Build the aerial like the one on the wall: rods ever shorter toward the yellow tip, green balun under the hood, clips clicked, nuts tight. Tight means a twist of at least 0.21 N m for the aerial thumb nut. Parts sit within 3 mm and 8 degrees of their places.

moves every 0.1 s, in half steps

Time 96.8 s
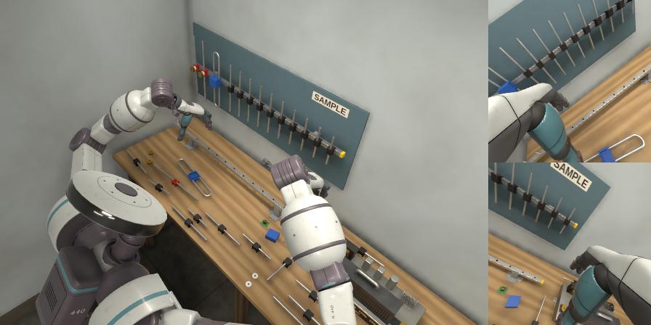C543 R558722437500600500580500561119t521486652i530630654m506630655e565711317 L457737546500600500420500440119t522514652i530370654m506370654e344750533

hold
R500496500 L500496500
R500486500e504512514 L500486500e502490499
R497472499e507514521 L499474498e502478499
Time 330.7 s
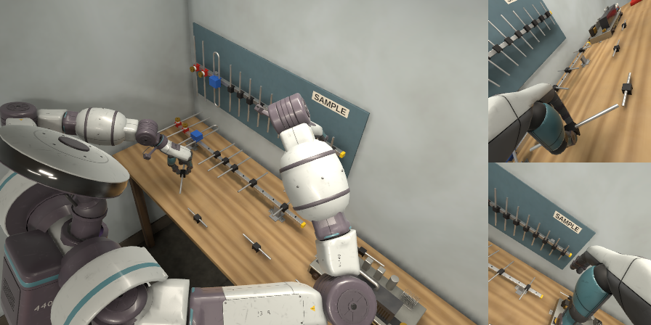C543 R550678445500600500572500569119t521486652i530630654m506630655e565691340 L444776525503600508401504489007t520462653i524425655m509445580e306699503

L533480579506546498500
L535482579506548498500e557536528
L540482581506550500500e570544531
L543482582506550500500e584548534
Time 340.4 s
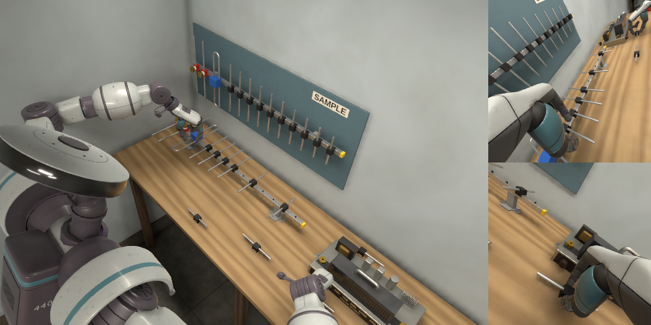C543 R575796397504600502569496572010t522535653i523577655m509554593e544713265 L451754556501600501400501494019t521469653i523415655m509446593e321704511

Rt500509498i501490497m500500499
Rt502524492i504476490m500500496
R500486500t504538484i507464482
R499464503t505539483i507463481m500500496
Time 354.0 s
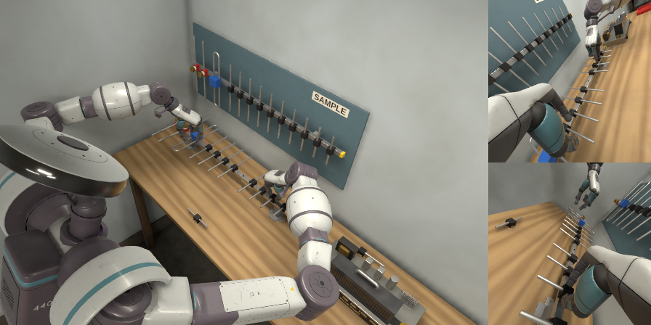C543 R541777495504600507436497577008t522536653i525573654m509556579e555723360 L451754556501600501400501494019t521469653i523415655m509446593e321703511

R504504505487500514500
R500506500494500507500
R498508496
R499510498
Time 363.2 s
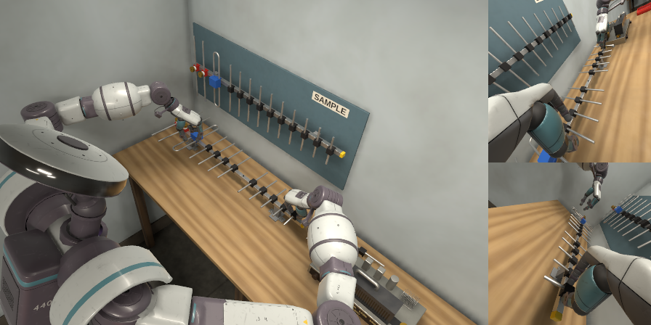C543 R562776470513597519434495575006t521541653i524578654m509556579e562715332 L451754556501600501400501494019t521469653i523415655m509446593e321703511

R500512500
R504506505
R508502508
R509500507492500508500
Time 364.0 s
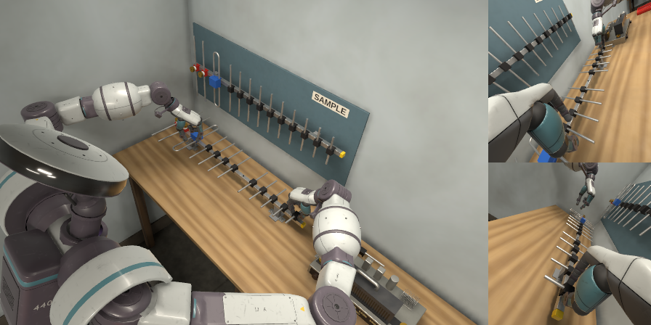C543 R564778472498600505435495576006t522541653i524578654m509556579e561716342 L451755556500600501400501494019t521469653i523415655m509446593e321703511

R500508500
R499510498
R497510499501500497500e501496497
R497514499
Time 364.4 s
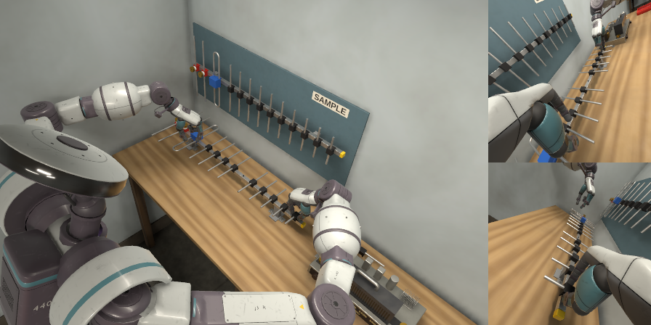C543 R564779472498600505435495576006t522541653i524578654m509556579e561716343 L451754556501600501400501494019t521469653i523415655m509446593e321703511

R499518498
R500522500
R500528500
R499532498t505538483
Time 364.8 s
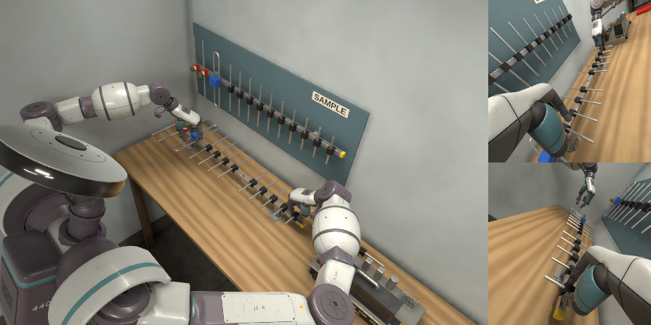C543 R563779472499600505435495576006t521541652i523578654m509556579e560716343 L450754556501600501400501494019t521469653i523415655m509446593e321703511

R499536498
R500540500
R503504503 L503504503
R503504501
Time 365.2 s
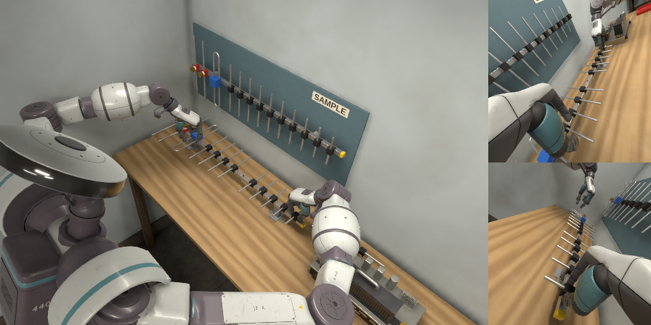C543 R563779472498600504435496576006t521541652i524578654m509556579e560717344 L450755556501600501400501494019t521469653i523415655m509446593e321703511

hold
hold
hold
hold
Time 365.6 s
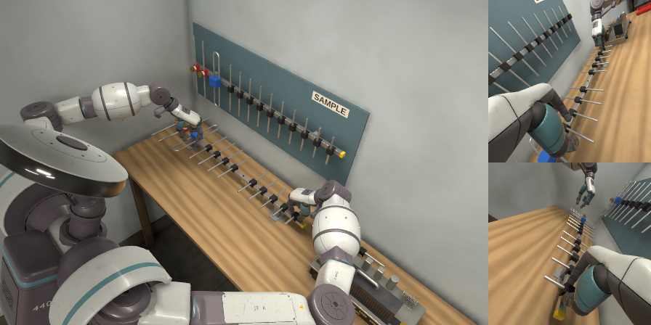C543 R563779472498600505435495576006t521541652i523578654m509556579e560717343 L450755556501600501400501494019t521469653i523415655m509446593e321703511

R500504500t503528490i505473490
R500502500t501508498i501492498
Rt500499500i499500500
R499500498i499501500
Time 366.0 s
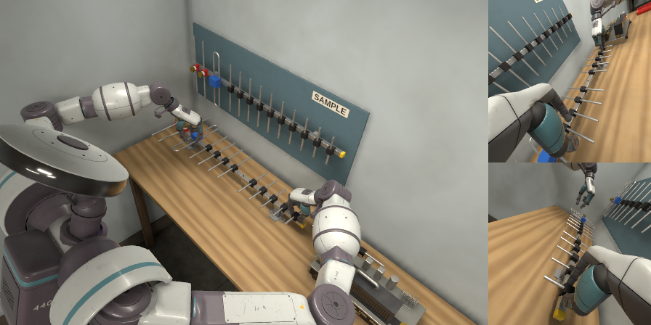C543 R563779472498600505435495576009t521538653i523579655m509556579e560717343 L451755556501600501400501494019t521469653i523415655m509446593e321703511

R500498500
R502490499t500500499i500500499
R502466499t500498499i500502499
R511444495t500491500i499507500m500499505e508470494 L500500500
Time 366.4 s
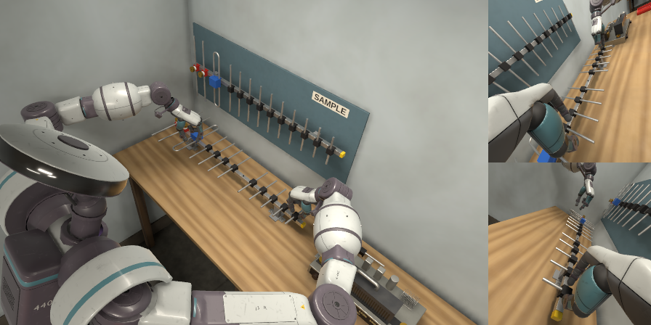C543 R564776472498600504435496576010t521538652i523581654m509556579e561716343 L451755556501600501400501494019t521469653i523415655m509446593e321703511

R545448479501498497500i499507501m500498509e509470485
R581468461502498495500t500495501i499504501m500498509e507480480
R607486451504496494500i500499500m499500507e504488479
R615492447503496492500i500499500m499500503e504490483
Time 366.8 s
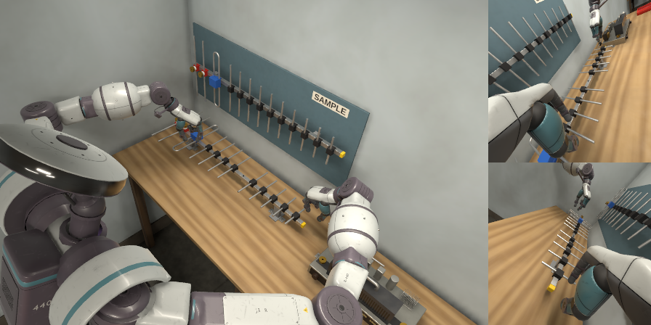C543 R582768463502600507433496574020t521530653i522586655m509554590e562711339 L451754556501600501400501494019t521469653i523415655m509446593e321703511

R616498447505496491500t501500500i500499500m500500503e503492486
R613496448504494490500m500500503e503492492
R613494448504494490500e502488499
R611502449504496490500e501492508
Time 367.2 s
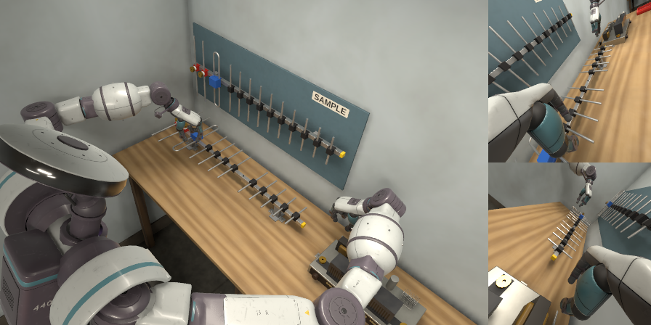C543 R606767452508599511430498571020t521530653i522586655m509554593e563709337 L451755556501600501400501494019t521469653i523415655m509446593e321703511

R611516449504496490500e499496518
R602538453504496490500e496506528
R577560466503496492500e492516532
R550572479501498493500e492522532
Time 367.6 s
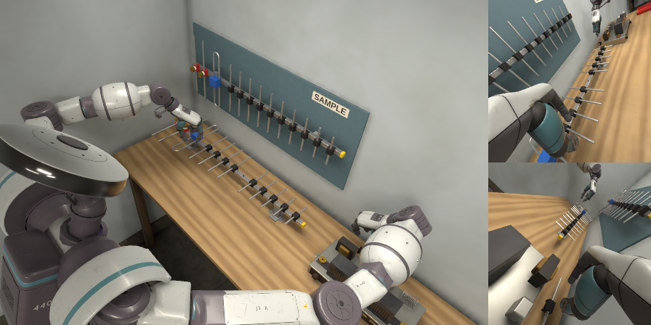C543 R624773444513598515428499570020t521530653i522586655m509554593e562710343 L451755556501600501400501494019t521469653i523415655m509446593e321703511

R522572491500498494500
R509556496
R500532500
hold
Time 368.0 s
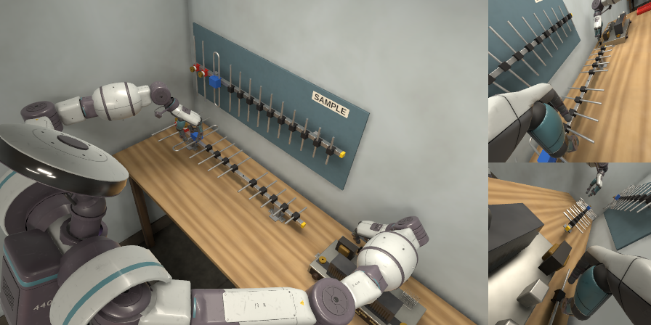C543 R628785443515598515427500569020t521530653i522586655m508554593e560715347 L451755556501600501400501494019t521469653i523415655m509446593e321703511

hold
hold
R501524502
R500546504502500499500
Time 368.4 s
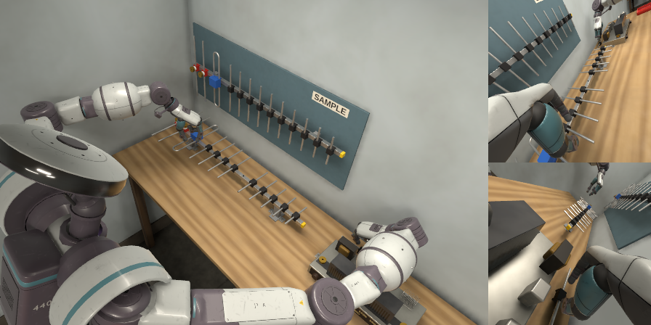C543 R628788443515598515428500569020t521530653i522586655m509554593e560715347 L451755556501600501400501494019t521469653i523415655m509446593e321703511

R500548504
R501532502
R500516500
R497510499
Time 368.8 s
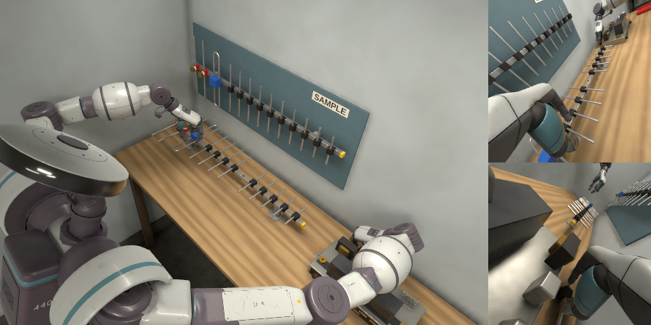C543 R628794443515597516428500569020t521530653i522586655m508554593e559719350 L451755556501600501400501494019t521469653i523415655m509446593e321703511

R500510500
hold
hold
Rt500501500i500498500
Rt500504500i501495500
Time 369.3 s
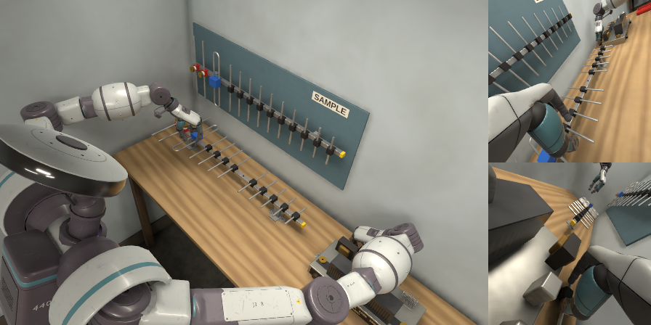C543 R627794443515597516427500569020t521530653i522586655m509554593e559719350 L451755556501600501400501494019t521469653i523415655m509446593e321703511

hold
Rt500505500i501494500
R502510499t500504500i501493500
Rt500504500i501493499
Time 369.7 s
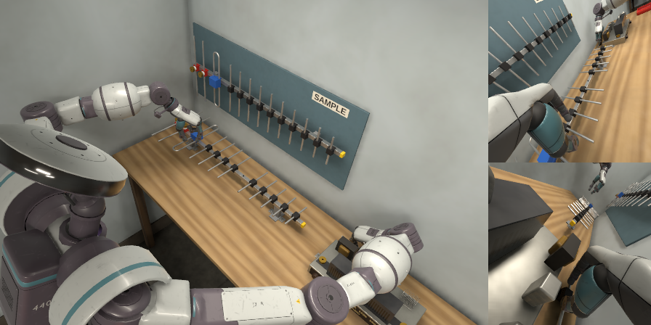C543 R627794444515597517427500569014t522534653i523583656m508554593e559719350 L450755556501600501400501494019t521469653i523415655m509446593e321703511

Rt500504500i501491499
Rt500504500i501492499
Rt500499500
Rt500499500i500494500
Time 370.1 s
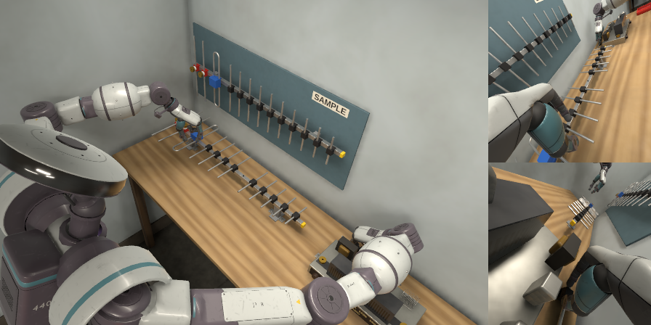C543 R627794443515597517427500569010t521536653i524577655m508554593e559719350 L451755556501600501400501494019t521469653i523415655m509446593e321703511

Rt500503499i500497499
Rt501508498i501494498m500500498
Ri501495498m500500496
Rt501507499
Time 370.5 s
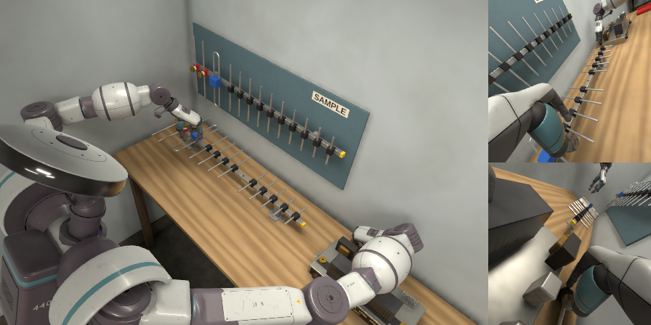C543 R627794444515597517427500569007t521538653i524575655m508554590e559719350 L451755556501600501400501494019t521469653i523415655m509446593e321703511

Rm500500496
Ri501494498m500500496
hold
hold
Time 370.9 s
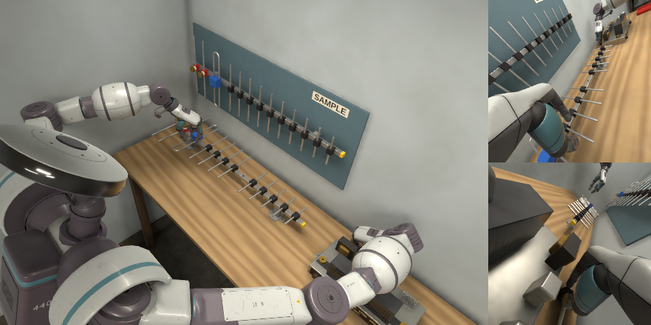C543 R627794444516597516428500569006t521539653i524575654m509554586e559719350 L451755556501600501400501494019t521469653i523415655m509446593e321703511

R498508501
R489508511
R477508523
R466508534e499502498
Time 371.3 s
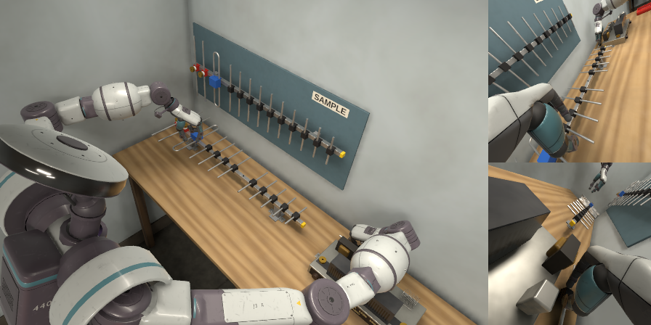C543 R625794446516597516428501569006t520537653i524574654m509554586e559719349 L451755556501600501400501494019t521469653i523415655m509446593e321703511

R461508536e501502497
R458508539
R458508539m500500499
R458508539
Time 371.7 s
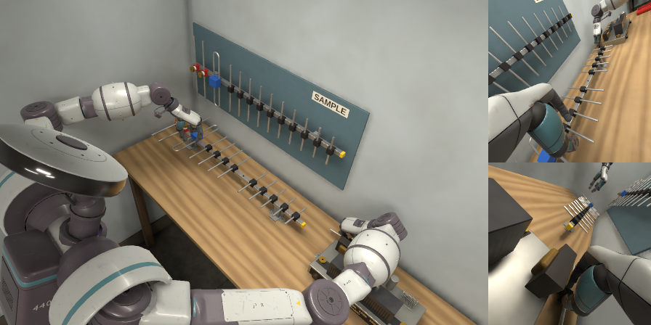C543 R617794454516597516428501569006t520537653i524573654m509554585e559720348 L451755556501600501400501494019t521469653i523415655m509446593e321703511

R460508539
R458508539
R458508539
R458508539e498502510
